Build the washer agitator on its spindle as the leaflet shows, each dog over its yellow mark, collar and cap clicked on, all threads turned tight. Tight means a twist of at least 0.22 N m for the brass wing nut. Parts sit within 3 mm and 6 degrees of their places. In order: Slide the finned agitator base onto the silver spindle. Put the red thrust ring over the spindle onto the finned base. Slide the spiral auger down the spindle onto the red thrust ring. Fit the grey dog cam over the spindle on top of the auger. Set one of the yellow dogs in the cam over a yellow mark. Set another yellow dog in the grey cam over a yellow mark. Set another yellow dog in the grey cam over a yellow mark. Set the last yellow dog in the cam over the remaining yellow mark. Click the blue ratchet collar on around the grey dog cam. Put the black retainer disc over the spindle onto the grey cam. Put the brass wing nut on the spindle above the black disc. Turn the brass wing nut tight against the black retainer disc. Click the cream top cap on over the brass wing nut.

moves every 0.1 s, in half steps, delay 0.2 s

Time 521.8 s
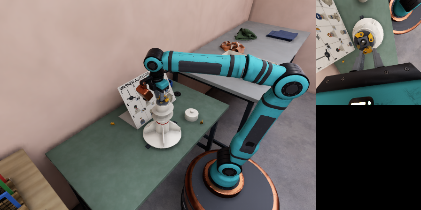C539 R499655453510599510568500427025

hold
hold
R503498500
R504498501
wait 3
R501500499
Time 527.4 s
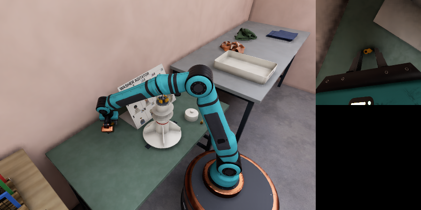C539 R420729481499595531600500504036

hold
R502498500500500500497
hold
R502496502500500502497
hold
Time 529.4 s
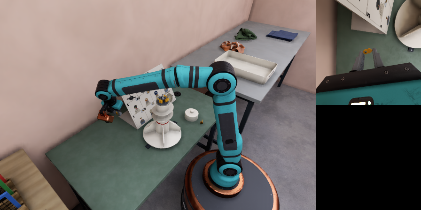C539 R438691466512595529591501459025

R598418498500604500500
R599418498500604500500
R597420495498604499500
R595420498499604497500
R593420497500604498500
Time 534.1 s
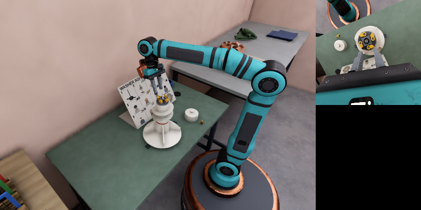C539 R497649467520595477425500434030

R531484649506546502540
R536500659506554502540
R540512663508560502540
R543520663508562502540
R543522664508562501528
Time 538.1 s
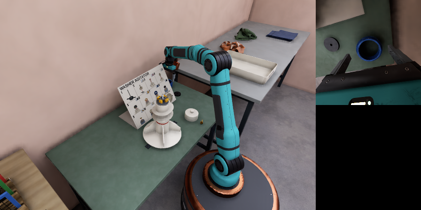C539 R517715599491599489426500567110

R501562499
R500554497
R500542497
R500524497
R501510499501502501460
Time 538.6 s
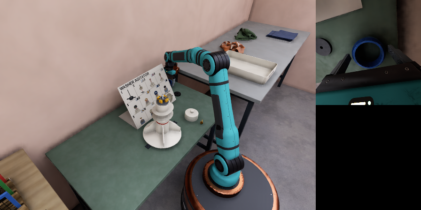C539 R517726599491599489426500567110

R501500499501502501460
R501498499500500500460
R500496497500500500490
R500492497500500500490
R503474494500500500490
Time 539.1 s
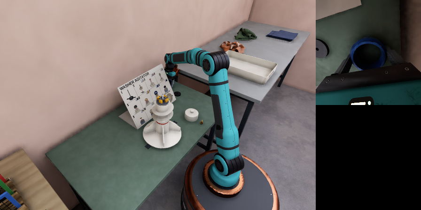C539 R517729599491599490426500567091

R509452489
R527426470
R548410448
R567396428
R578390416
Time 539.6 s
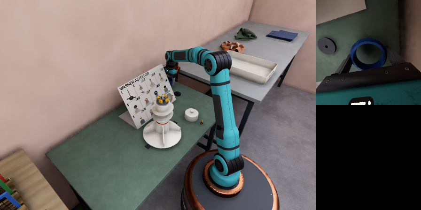C539 R519721597491599489426500567091

R576386409
R572384401
R559386392
R544388384
R520394373
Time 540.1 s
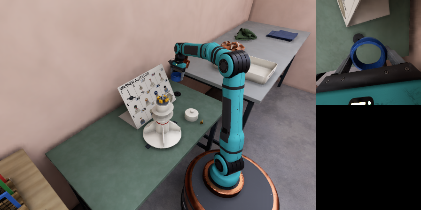C539 R535698578490599490426500567091

R500400367
R479408362
R464416360
R451422358
R446426357
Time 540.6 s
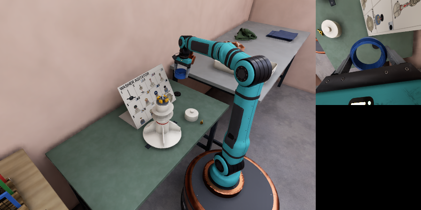C539 R537676551491599490426500567091

R443426357
R443426357
R443428357
R443428357
R443428357
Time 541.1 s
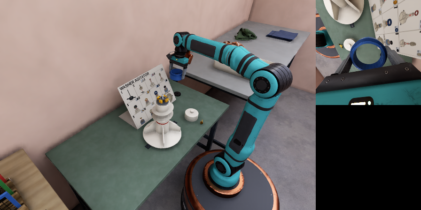C539 R526660521491599490426500567091

R443428357
R441426356
R442428356
R441438356
R446456357
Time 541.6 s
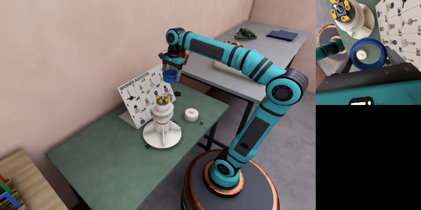C539 R514645490491599490426500567091

R456490372
R467524392
R479544427
R486544455
R494528478
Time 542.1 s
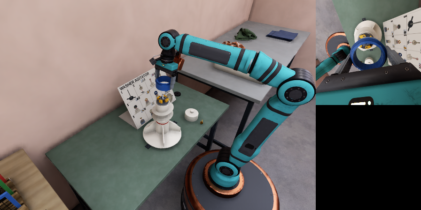C539 R504642463491599490426500567091

hold
R500502497
hold
hold
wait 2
R503498500
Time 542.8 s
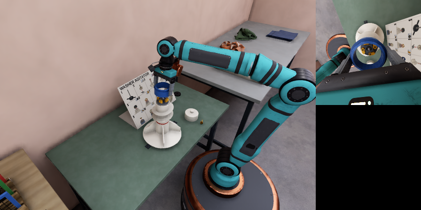C539 R503647459491599489426500567091

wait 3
R501516499
R501532499
R501546499
R501548499
R503546497
R501544499
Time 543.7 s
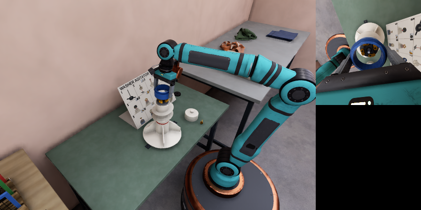C539 R503652459491599489426500567091

R501542499
R501540499
R501536499
R503528500
R503522500
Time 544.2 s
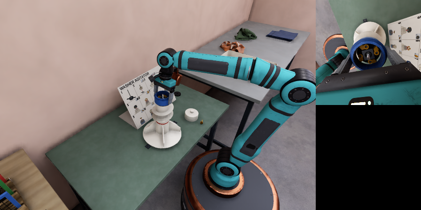C539 R502661459491599489426500567091

R503518500
R501522499
R501528499
R501530499
hold
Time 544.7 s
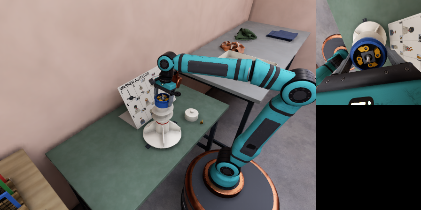C539 R503665459490599490426500567091

hold
R501520499
R501512499
R501506499
R501500499
R501498499
R503498500500500500514
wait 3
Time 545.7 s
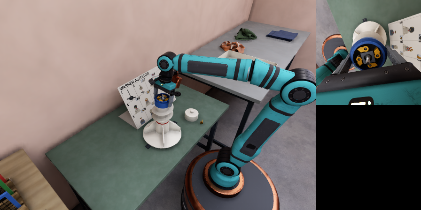C539 R502665459490599490426500567104

R501494499
R501476499
R506452500
R520430517501498499500
R542418537501496499500
R567420566503494497500
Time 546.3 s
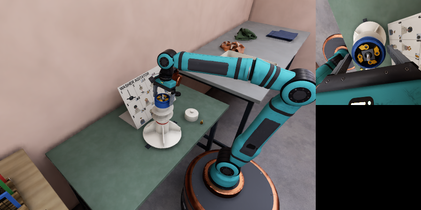C539 R503661460490599490426500567105

R587430589503492497470
R589460611503488497500
R582492627505488496500
R566528637505488496500
R553552642506488495500
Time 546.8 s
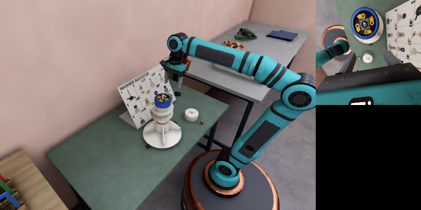C539 R518647477492599491422500563075

R547566640506488495500
R544570641506488495500
R543570641506488498500
R542570641506486498500
R542570642507486496500
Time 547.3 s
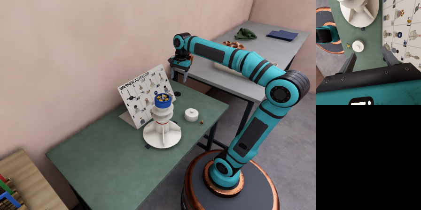C539 R529658507496600493417500555075

R543570641507488496500
R541570641507488496500
R540570640507488496500
R540572640507488496500
R537578636505488497500
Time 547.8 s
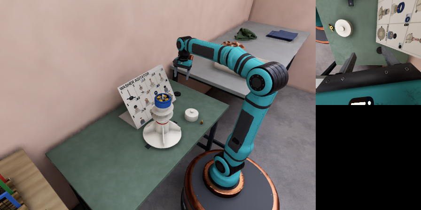C539 R537673537498600496412500547075

R525596622506490499500
R511614601506490499500
R488632565
R471640534
R463634511
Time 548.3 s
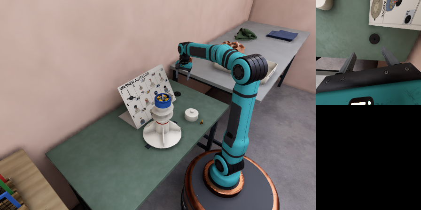C539 R543693564499600499408500540075

R466618501
R477592497
R487566495
R495536498
hold
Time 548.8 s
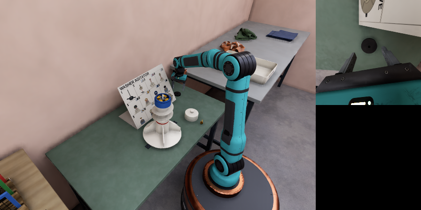C539 R537720567500600500408500539075

hold
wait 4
R498496496
hold
hold
hold
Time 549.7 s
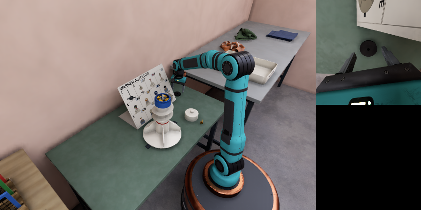C539 R536723567500600500408500539075

hold
R502514499
R503530501
R503538501
R503534501
R502520499
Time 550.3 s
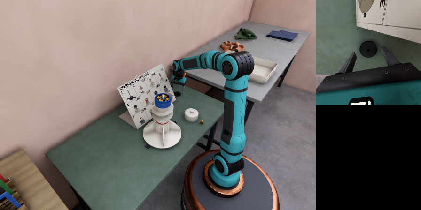C539 R536725567500600500408500539075

R501510497500500500460
R499500498500500500460
R499498498500500500460
R499496498500500500490
R501492497500500500490
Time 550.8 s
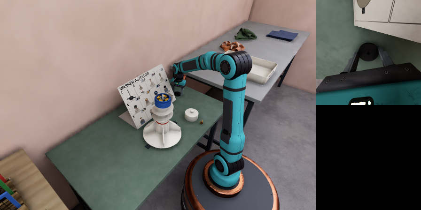C539 R536730567500600500408500539057

R502474495500500500490
R506448493
R515414485
R524386475
R525364457
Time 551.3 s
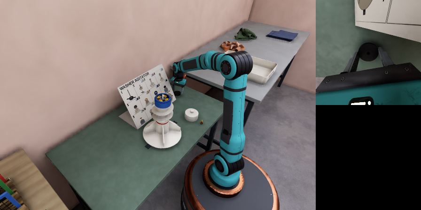C539 R536727567500600500408500539057

R520356439
R500364413
R479378394
R461392377
R452402371
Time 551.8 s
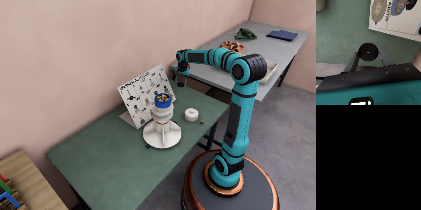C539 R540700557500600500408499539057

R447406366
R446408367
R446408367
R446410367
R445410365
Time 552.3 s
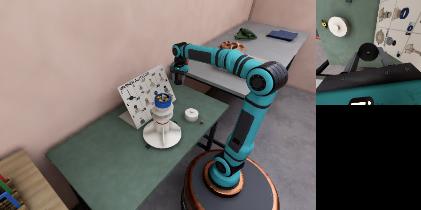C539 R532680533500600501408500539057

R445408365
R446408367
R446408367
R446408367
R445410365
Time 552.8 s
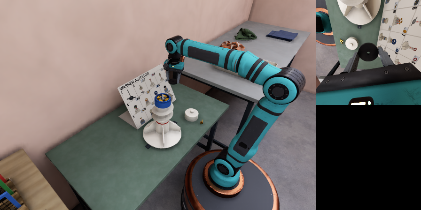C539 R519658502500600501408500539057

R445416365
R447432366
R459480383
R471530406
R483560440
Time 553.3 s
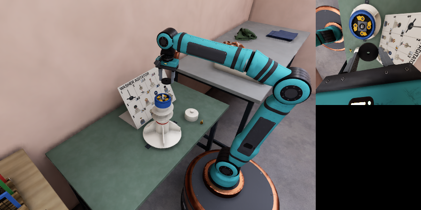C539 R507640473500600501408500539057

R490558467
R496536486
R500516496500500500500
hold
hold
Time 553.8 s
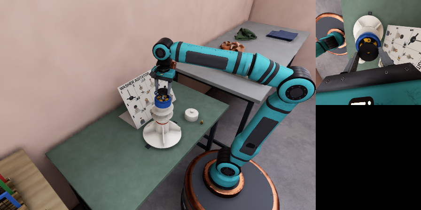C539 R503648460500600500408500539057

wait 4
R502500499
hold
hold
hold
R504504498
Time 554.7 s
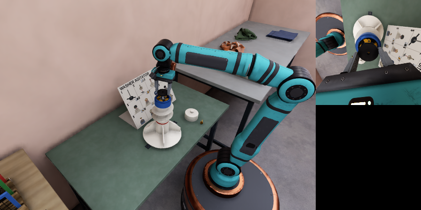C539 R503649460500600500408500539057

R504510500
R503514501
R502516499
R502520499
R502522499
R502524499
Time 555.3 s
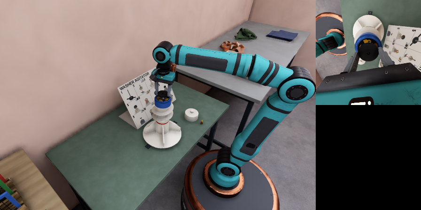C539 R503652460500600500408500539057

R502524499
R502516499
hold
hold
hold
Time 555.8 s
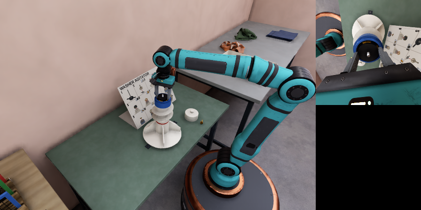C539 R503657460500600500408500539057

R502498499500500500511
hold
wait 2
R504488498500496500500
R506468499500488500500
R512454504502470499500
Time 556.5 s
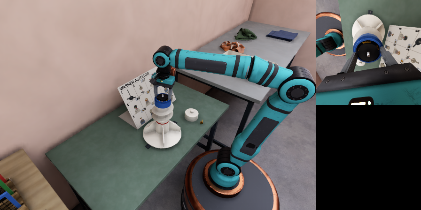C539 R503657460500600500408500539068

R519452510503444501500
R528460514504422501500
R531464515504408501500
R534468516504404500500
R538472517504402500500
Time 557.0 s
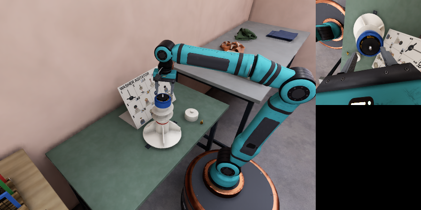C539 R506649461500600501401500511068

R543482520506402501464
R553494524505400504500
R569518528504400505500
R586544534502400504500
R599564538503402503500
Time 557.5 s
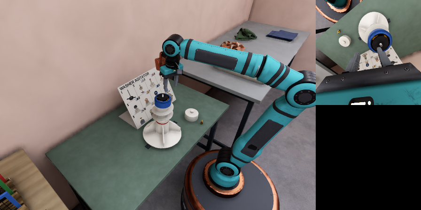C539 R514645465497600504419500442040

R603574540502404503500
R602582540502404504500
R601590537501406504500
R597600534501406506500
R594614527500406504500
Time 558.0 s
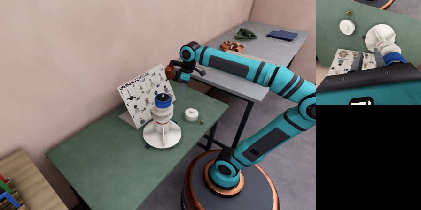C539 R534658474492600501479499402032

R591626524502406504500
R584636520500410502500
R577642516499414502500
R572646513499418502500
R568642511499422502500
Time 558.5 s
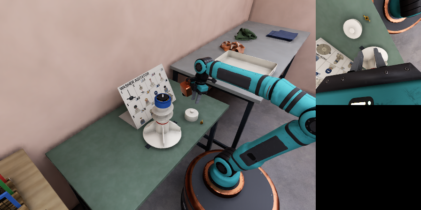C539 R554683480490599494547500412032

R561628510499432501500
R549608508497444500500
R532584507499464498500
R516558504499480498500
R507530501
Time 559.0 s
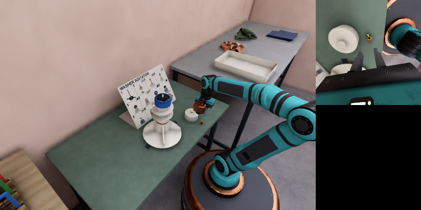C539 R568712483492599488586500449032

hold
hold
hold
R503512501
R504528503501498502500
